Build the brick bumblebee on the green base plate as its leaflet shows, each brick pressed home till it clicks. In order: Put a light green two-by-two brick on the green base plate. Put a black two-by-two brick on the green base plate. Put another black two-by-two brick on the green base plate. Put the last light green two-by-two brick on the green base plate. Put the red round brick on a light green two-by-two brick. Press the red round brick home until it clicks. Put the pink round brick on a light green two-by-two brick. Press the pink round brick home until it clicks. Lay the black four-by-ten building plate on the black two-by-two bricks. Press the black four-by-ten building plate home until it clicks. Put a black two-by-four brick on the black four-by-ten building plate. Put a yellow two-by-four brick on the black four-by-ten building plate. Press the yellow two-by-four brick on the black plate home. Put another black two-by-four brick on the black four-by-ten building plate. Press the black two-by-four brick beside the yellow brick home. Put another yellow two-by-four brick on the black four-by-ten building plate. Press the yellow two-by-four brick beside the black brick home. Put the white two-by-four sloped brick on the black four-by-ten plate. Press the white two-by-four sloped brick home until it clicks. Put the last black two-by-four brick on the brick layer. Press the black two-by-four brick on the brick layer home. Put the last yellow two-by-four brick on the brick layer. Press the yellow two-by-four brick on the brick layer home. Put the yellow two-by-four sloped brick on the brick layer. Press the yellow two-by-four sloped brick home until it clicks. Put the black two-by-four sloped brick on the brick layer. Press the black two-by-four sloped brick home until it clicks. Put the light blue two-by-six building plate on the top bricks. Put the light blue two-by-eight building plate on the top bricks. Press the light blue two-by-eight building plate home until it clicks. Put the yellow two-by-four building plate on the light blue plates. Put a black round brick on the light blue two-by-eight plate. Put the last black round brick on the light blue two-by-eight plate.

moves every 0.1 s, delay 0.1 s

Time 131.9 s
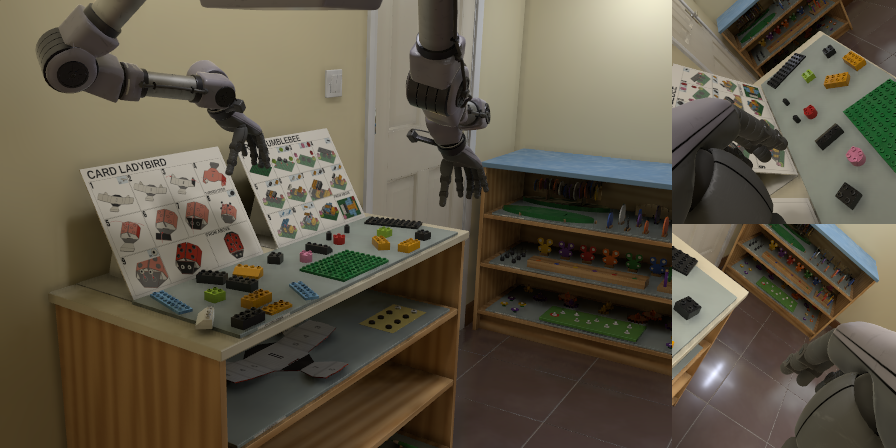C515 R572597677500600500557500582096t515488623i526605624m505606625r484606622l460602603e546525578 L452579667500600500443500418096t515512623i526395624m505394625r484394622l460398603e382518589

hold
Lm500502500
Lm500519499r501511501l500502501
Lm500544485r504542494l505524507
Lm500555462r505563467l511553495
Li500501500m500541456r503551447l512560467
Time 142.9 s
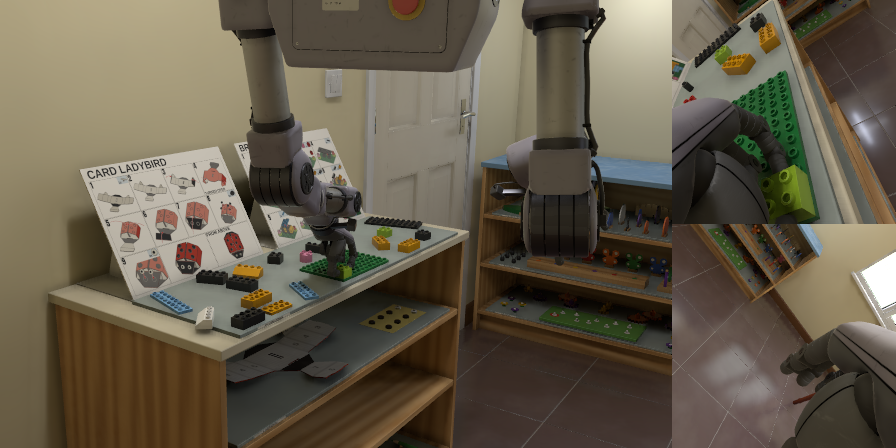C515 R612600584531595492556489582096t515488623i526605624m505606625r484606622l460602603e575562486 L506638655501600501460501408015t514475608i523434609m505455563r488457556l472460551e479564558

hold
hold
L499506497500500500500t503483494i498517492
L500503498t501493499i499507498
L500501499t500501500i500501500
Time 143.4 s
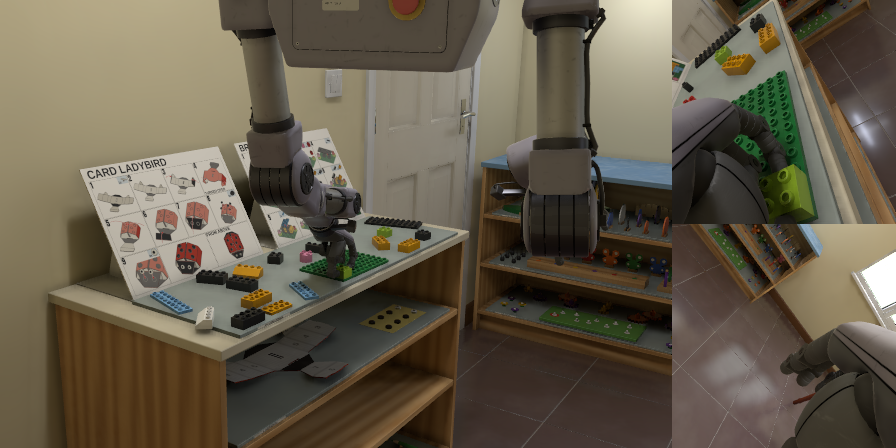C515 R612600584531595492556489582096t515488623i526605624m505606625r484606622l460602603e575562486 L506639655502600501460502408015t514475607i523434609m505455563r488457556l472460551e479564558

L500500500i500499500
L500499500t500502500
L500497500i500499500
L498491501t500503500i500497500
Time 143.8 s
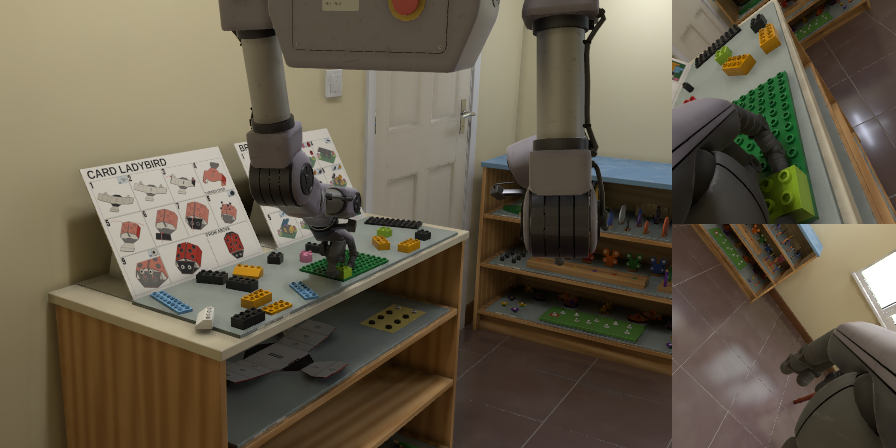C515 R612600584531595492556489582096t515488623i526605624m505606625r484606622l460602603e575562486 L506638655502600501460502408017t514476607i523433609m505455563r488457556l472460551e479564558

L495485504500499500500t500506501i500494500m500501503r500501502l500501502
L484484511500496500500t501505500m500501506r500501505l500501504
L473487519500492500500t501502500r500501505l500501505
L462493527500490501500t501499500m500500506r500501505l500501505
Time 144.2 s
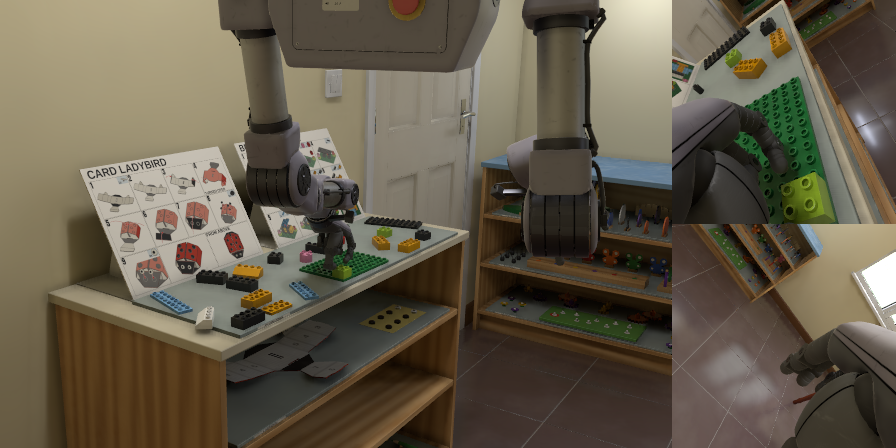C515 R612600584531595492556489582096t515488623i526605624m505606625r484606622l460602603e575562486 L503633657502600501462502407025t514482608i523428609m505456566r488458558l473461553e477564558

L455497532500488501500t501499501m500500506r500501505l500501504
L452499534499487500500r500501504
L452500534499487501500m500500503r500501503
L453500534500487501500r500501502l500500501
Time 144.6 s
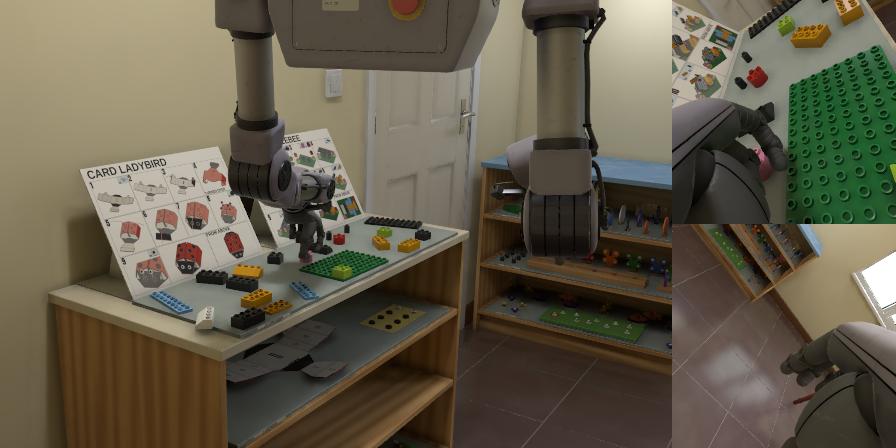C515 R612600584531595492556489582096t515488623i526605624m505606625r484606622l460602603e575562486 L486632669501600500478501402024t515481608i523427609m505457573r489459564l473462559e468562568

L458500530500488501500
L467500522500491501500
L480501514500495501500
L491503507500497500500
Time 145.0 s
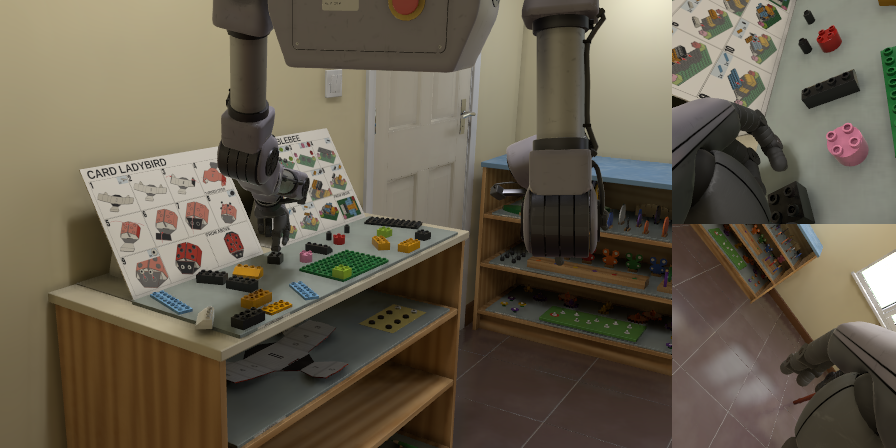C515 R612600584531595492556489582096t515488623i526605624m505606625r484606622l460602603e575562486 L468631682500600500495500400024t515481609i523427609m505457574r489460566l473462560e463557581

L498504502
hold
hold
hold
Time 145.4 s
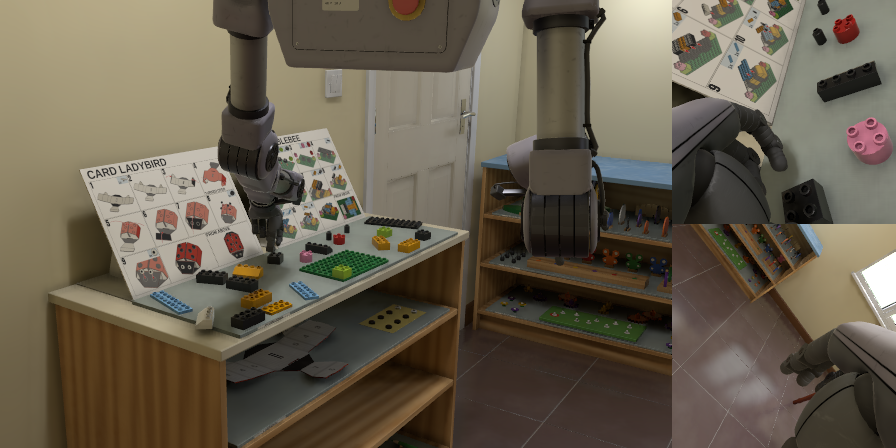C515 R612600584531595492556489582096t515488623i526605624m505606625r484606622l460602603e575562486 L465633684500600500498500400024t515481609i523427609m505457574r489460566l473462560e463556584

L500509500
L500517500t500497500i500501501
L501517499t500494500i499504501
L500512499i499505500
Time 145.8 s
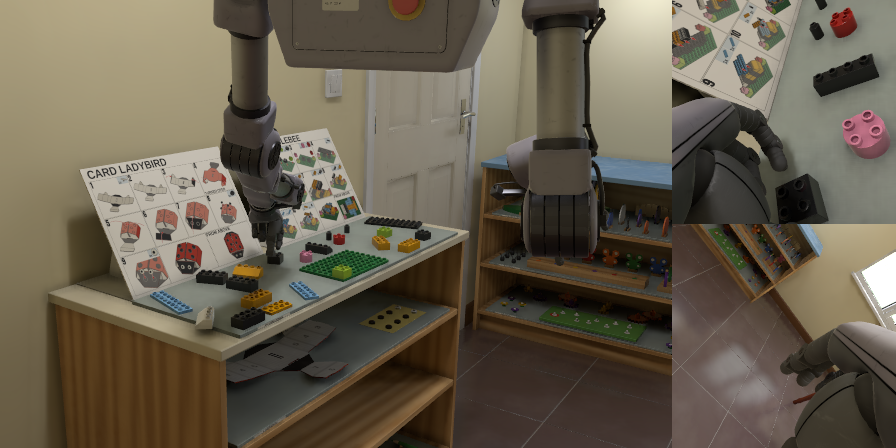C515 R612600584531595492556489582096t515488623i526605624m505606625r484606622l460602603e575562486 L465636684500600500498500400024t515481609i523427609m505457574r489460566l473462560e464555586

L500507500i499505500
Li499505500
L500500501t500501500i500501500
L500499500t501495498i500507497m500500499r500500499l500500499
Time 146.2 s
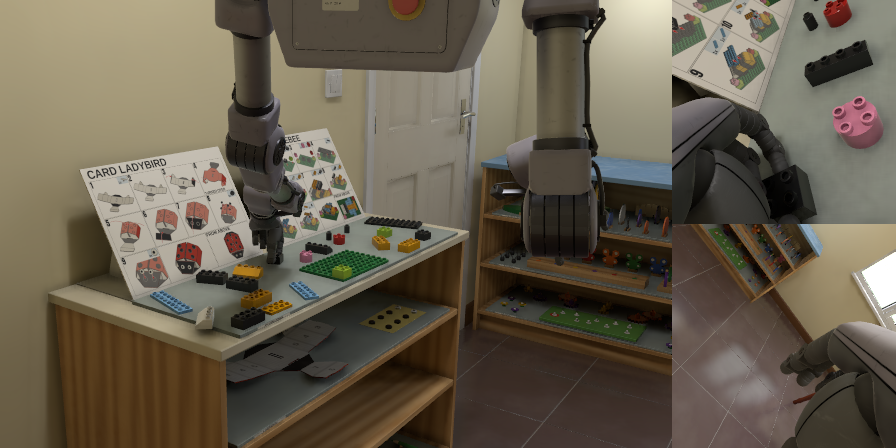C515 R612600584531595492556489582096t515488623i526605624m505606625r484606622l460602603e575562486 L465640684500600500497500400016t515476609i523432610m505457574r489460566l473462560e465554588

L501490499500501500500t502486494i499514492m500500497r500500497l500500497
L506480498500502500500t503480492i499519489
L519474494500505500500m500500497r500500497
L534475489500510500500t503479492i499521489m500500497r500500497l500500498
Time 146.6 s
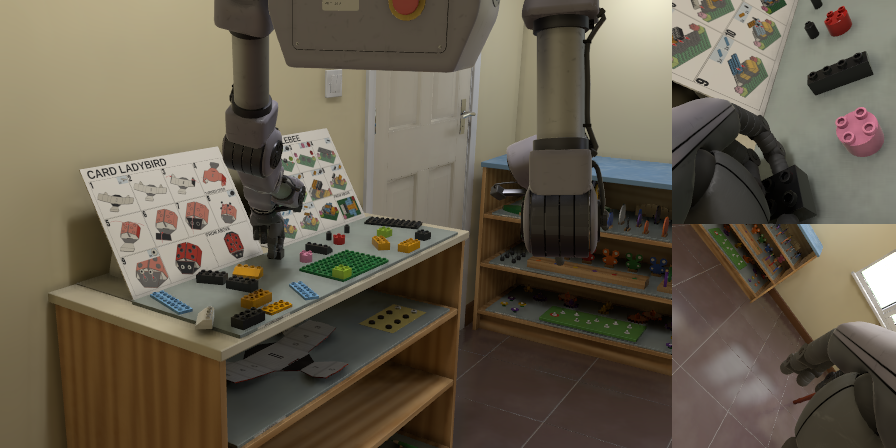C515 R612600584531595492556489582096t515488623i526605624m505606625r484606622l460602603e575562486 L466635683500600500496500400014t515475608i523434609m505457572r489460564l473462557e464556585

L547484484500514500500t503479491m500500497l500500498
L555493482500516500500m500500497r500500497l500500498
L558499481500516500500i498521488m500500497r500499497l500500498
L554501484500515500500
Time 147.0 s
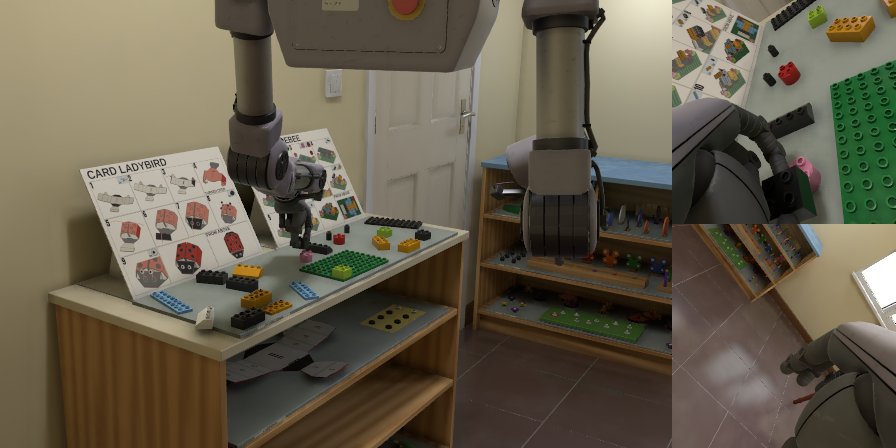C515 R612600584531595492556489582096t515488623i526605624m505606625r484606622l460602603e575562486 L484628677500600500478500402014t515474608i523434610m505457568r489460560l473462555e469560576

L540507488500512500500t503479491m500500497r500499498l500499498
L526514492500508499500
L512518496m500499498r500499498l500499498
L503517499
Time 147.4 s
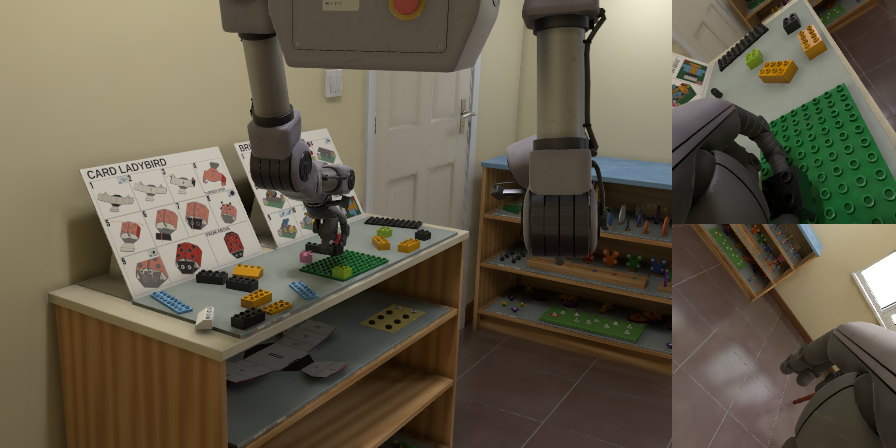C515 R612600584531595492556489582096t515488623i526605624m505606625r484606622l460602603e575562486 L502631672500600501461500408014t515474608i523434610m505456565r488459557l473461553e478560573

L500510500500500500500
Lm500499499r500499499l500499499
L500500500
hold
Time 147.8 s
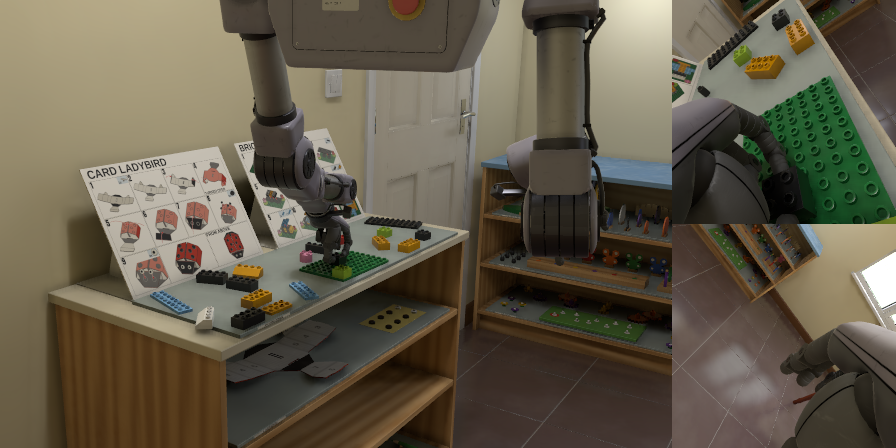C515 R612600584531595492556489582096t515488623i526605624m505606625r484606622l460602603e575562486 L503636671500600500461500408015t515474608i523434610m505455563r488457556l472460551e479560575

L500501500
L500502500500501499500
L500502500500502499500
L500502500
L500502500
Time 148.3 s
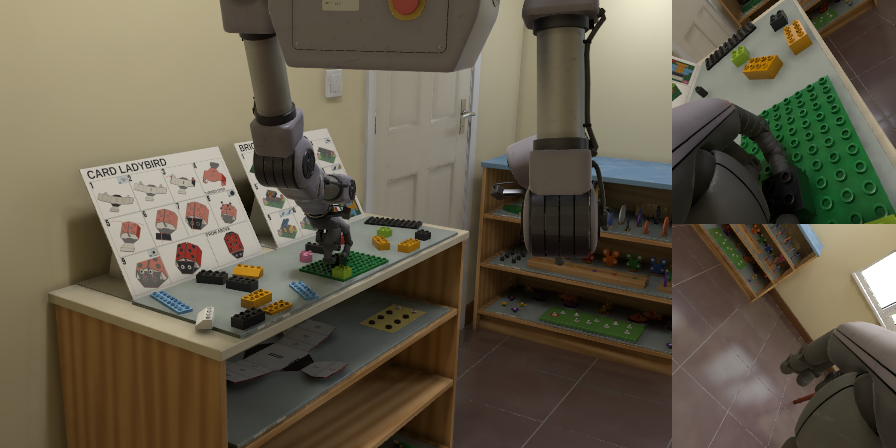C515 R612600584531595492556489582096t515488623i526605624m505606625r484606622l460602603e575562486 L503636671501600500459501409015t515474608i523434610m505455563r488457555l472460551e479560575

L500503500
L500504500
L499507499
L499510497
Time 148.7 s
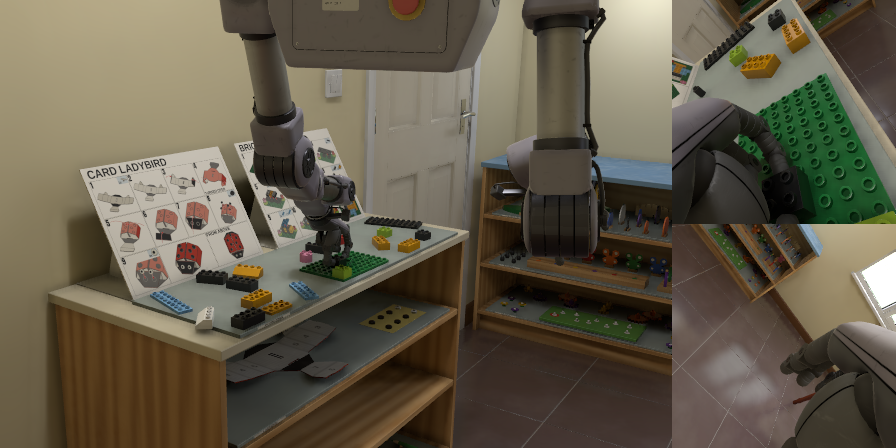C515 R612600584531595492556489582096t515488623i526605624m505606625r484606622l460602603e575562486 L503637671501600501459501409015t515474608i523434610m505455563r488457555l472460551e479559576

L499512495
L499512494
L498512494
hold
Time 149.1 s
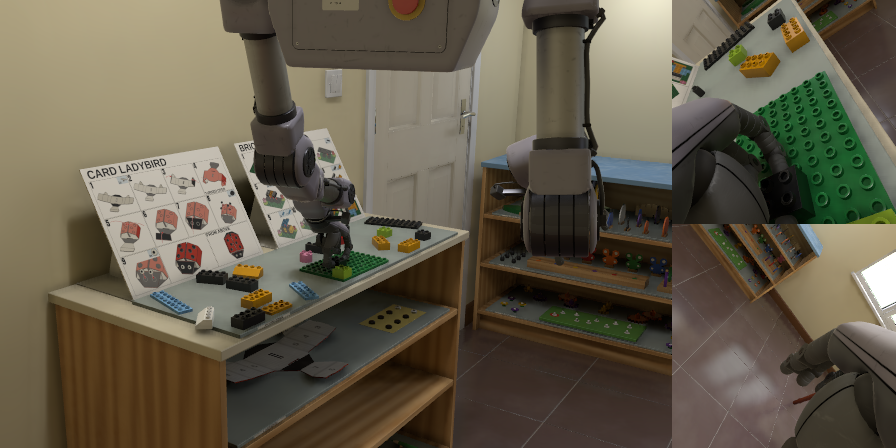C515 R612600584531595492556489582096t515488623i526605624m505606625r484606622l460602603e575562486 L503639671501600502459502409015t514475607i523434609m505455563r488457555l472460551e479559576

hold
L499507496499500500500t502489497i499511496
L500503498500500500500t500500501i500501500
L500502499t500501500i500499500
L500500500
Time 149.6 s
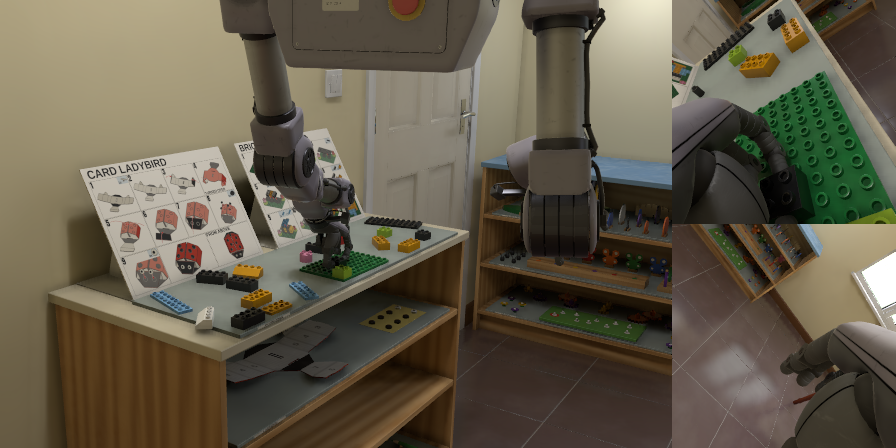C515 R612600584531595492556489582096t515488623i526605624m505606625r484606622l460602603e575562486 L503639671502600502459502409015t514475608i523434609m505455563r488457555l472460551e479559576

L500499500t500502500i500499500
R500500500 L500497500t500502500i500499500
L500491500t500506501i500495500m500500501r500500501
L500485501t501505500i501494500m500501505r500502505l500501504
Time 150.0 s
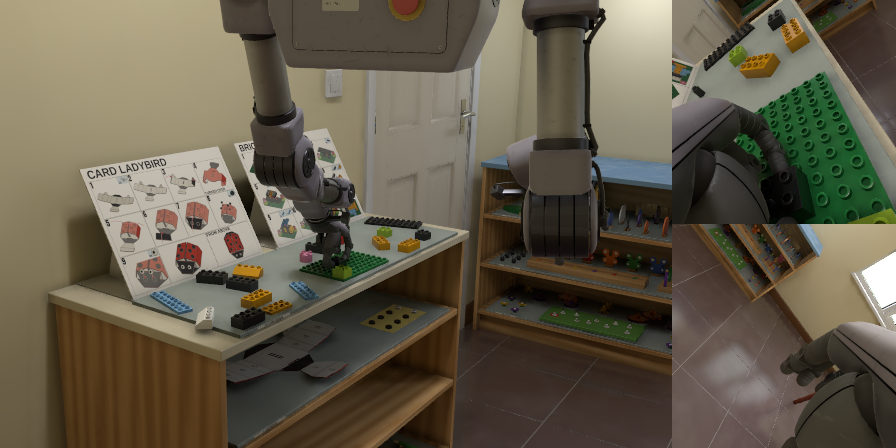C515 R612600584531595492556489582096t515488623i526605624m505606625r484606622l460602603e575562486 L503638671501600502459502409019t514477608i523432609m505455563r488457555l472460551e479559576

L498485506500503500500t501503500m500502507r500503506
L496489511499505501500t501500500m500502508r500503507l500501504
L494493515499507501500m500500506r500501506l500501505
L495497514499507501500
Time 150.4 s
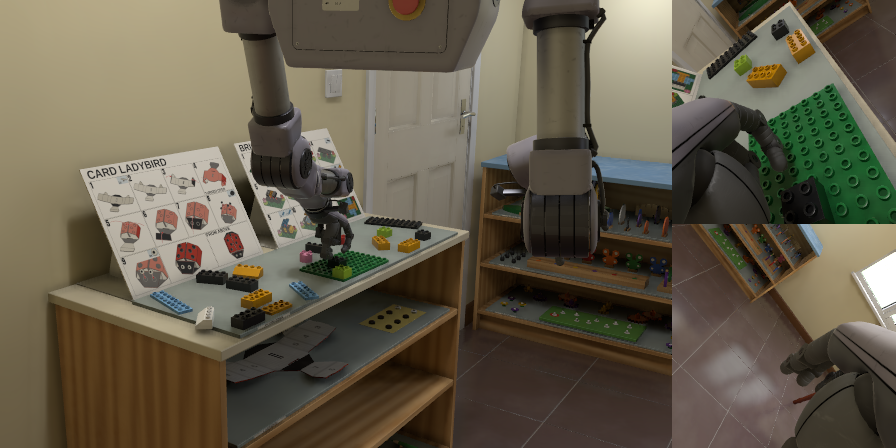C515 R612600584531595492556489582096t515488623i526605624m505606625r484606622l460602603e575562486 L502633674501600501456501410025t515482608i523426609m505457570r489460562l473461555e478559577

L496499508m500500502l500501503
Lm500500501
Ll500500501
hold
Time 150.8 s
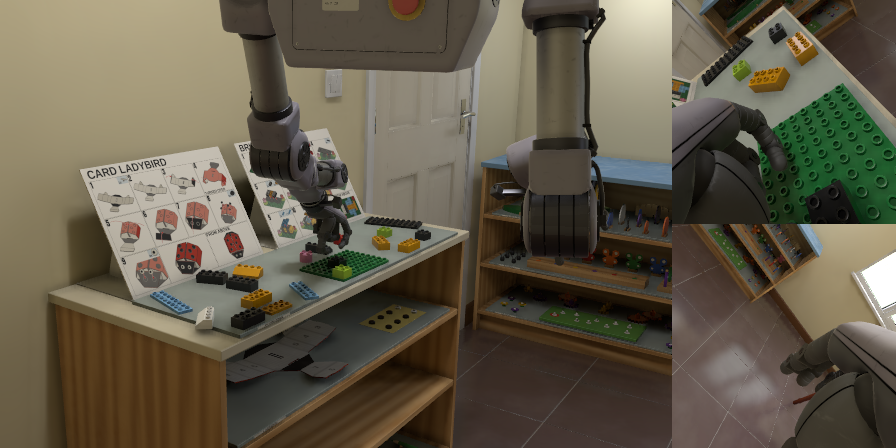C515 R612600584531595492556489582096t515488623i526605624m505606625r484606622l460602603e575562486 L501632677500600500450500413025t515481608i523426609m505457574r489460565l473462559e477557582

hold
Lt501500500 B505498500
B514494500
B525490500
L503499503 B535485499
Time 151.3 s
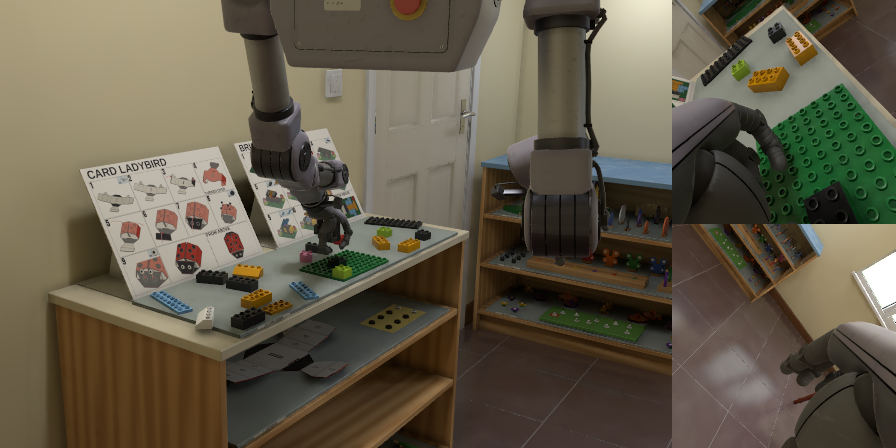C515 R613601585530595491556490582096t515488623i526605624m505606625r484606622l460602603e577562487 L502632678500600500450500413025t515481608i523426609m505456574r489460565l473462559e479557583

B543481499
B550478499
Lr500500501 B556476500
B561474500
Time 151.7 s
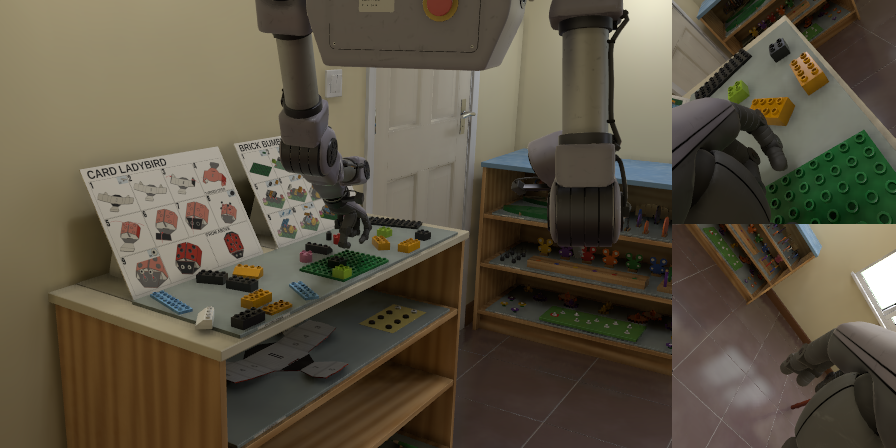C515 R626600599531595492556489582096t515488623i526605624m505606625r484606622l460602603e589562501 L516632692500600500450500413025t516481608i523426609m505456574r489460565l473462559e492557597

B562473499
B563472499
B562473499
B559474499
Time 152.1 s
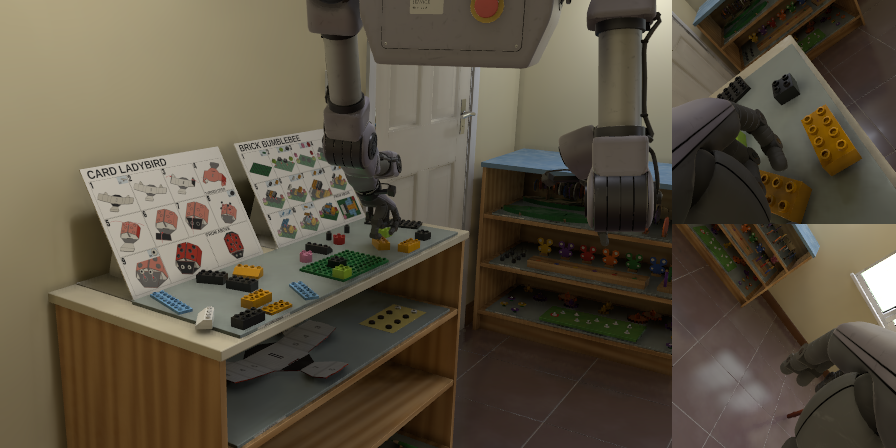C515 R646600620531595492556489582096t515488623i526605624m505606625r484606622l460602603e609562522 L536632714500600500450500413025t516481608i523426609m505456574r489460566l473462559e512557618

B554476499
B549479500
B542482500
B533485500
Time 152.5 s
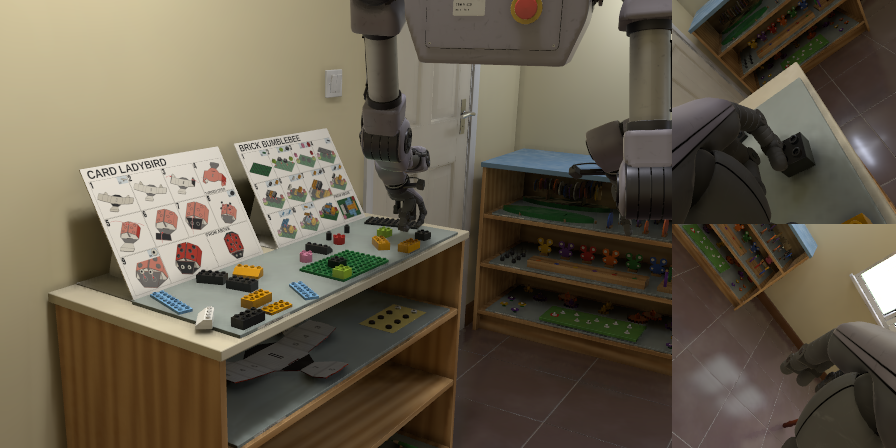C515 R665600638531595491556489582096t515488623i526605624m505606625r484606622l460602603e627562540 L555632732500600500450500414025t516481608i523426609m505456574r489460566l473462559e530557637

B523490499
B513494500
hold
hold
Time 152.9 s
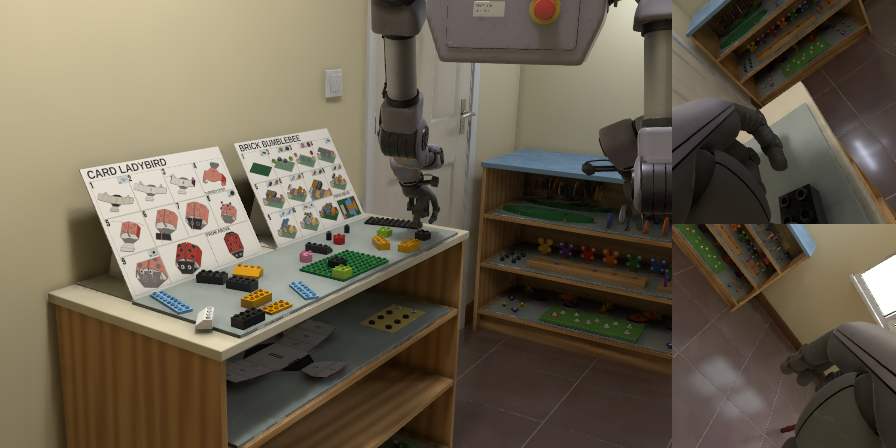C515 R673600647530595491556489582096t515488623i526605624m505606625r484606622l460602603e635562549 L563632741500600500450500414025t516481608i523426609m505456574r489460566l473462559e538557645

hold
hold
hold
hold
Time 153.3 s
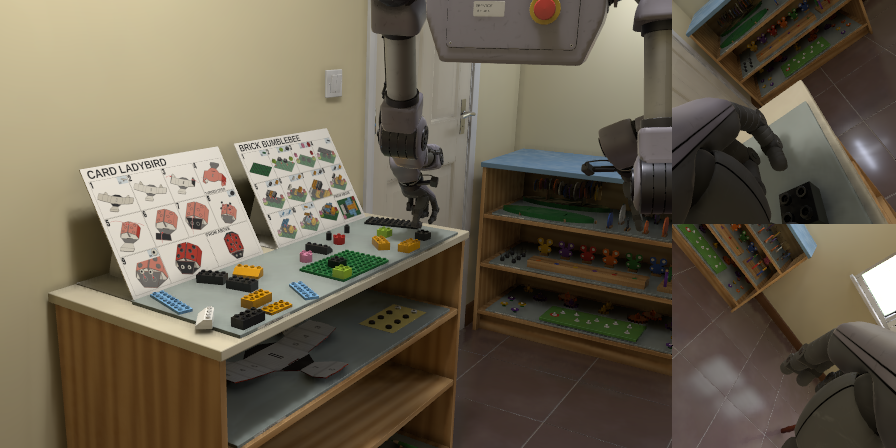C515 R672600647531595491556489582096t515488623i526605624m505606625r484606622l460602603e635562549 L562632741500600500450500414025t516481608i523426609m505456574r489460566l473462559e538557645

hold
L499501501
L498503501
L498504502
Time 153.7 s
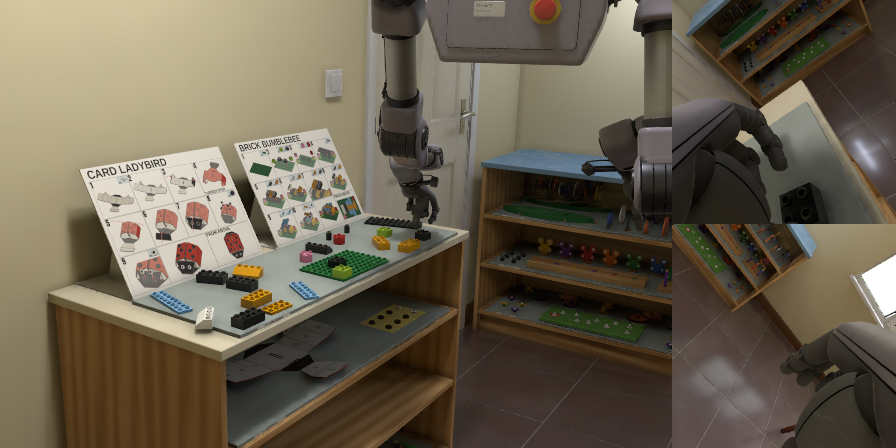C515 R673600647531595491556489582096t515488623i526605624m505606625r484606622l460602603e635562549 L562632741500600500450500414025t516481608i523426609m505456574r489460566l473462559e538557645

L498505501
L499510501
L499515500t500497500i500501500
L500514500t500494500i500504500
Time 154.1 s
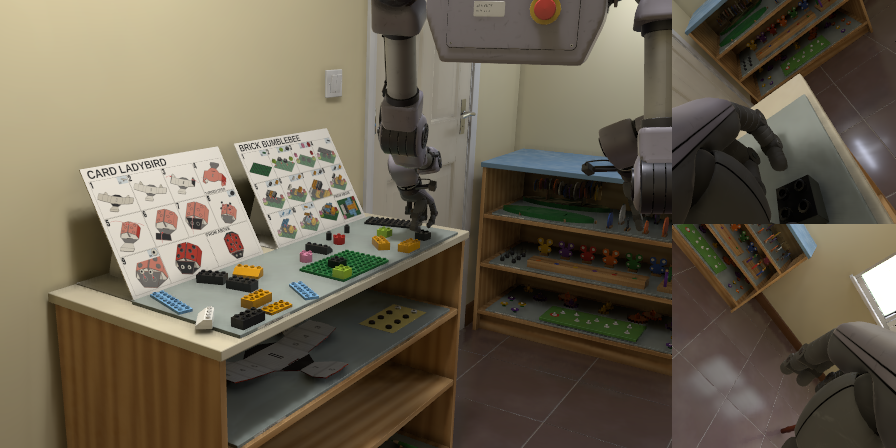C515 R672600647531595491556489582096t515488623i526605624m505606625r484606622l460602603e635562549 L562636741500600500450500414025t516481608i523426609m505456574r489460566l473462559e538556647

L500511500
L501507500i500504500
Li500504500
Li500504500
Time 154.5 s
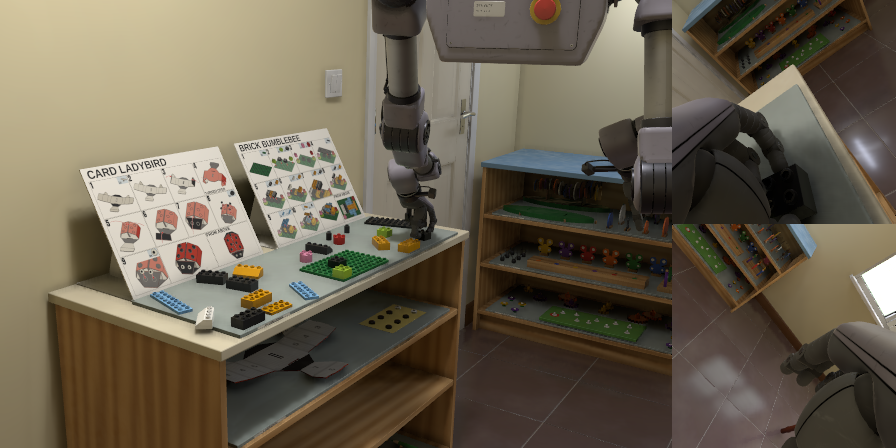C515 R672600647531595491556489582096t515488623i526605624m505606625r484606622l460602603e635562549 L562640741500600500450500414017t516476608i523431609m505456574r489460566l473462559e539555650

Lt500503500i500500501
Lt500494498i499506497m500500499r500500498l500500499
L500499499t501485495i499514493m500500497r500500497l500500497
L500492499t502479492i498519489
L499484499i499518491m500500497r500500497
